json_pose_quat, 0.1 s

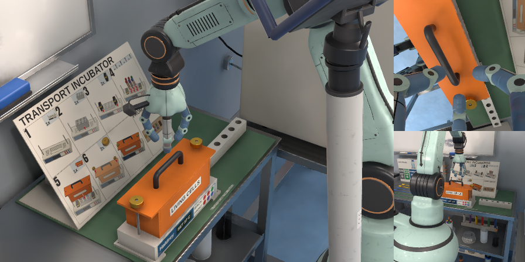R 426 112 1004, 0 1 -100, 73 -68 -1, 39, tips 0 -28 147, 24 14 147, -24 14 147. Base. Camera -389 910 1884, 54 -59 -60, -74 -67 0
{"arm": {"position": [0.426, 0.112, 1.004], "rotation": [0.006, -0.917, -0.398, -0.003], "gripper": 0.039, "thumb": [0.000, -0.028, 0.147], "index": [0.024, 0.014, 0.147], "middle": [-0.024, 0.014, 0.147]}, "base": [0.000, 0.000, 0.000]}

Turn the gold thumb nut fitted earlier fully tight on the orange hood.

{"arm": {"position": [0.416, 0.153, 1.001], "rotation": [0.006, -0.827, -0.562, -0.001], "index": [0.023, 0.014, 0.147], "middle": [-0.025, 0.014, 0.147]}}
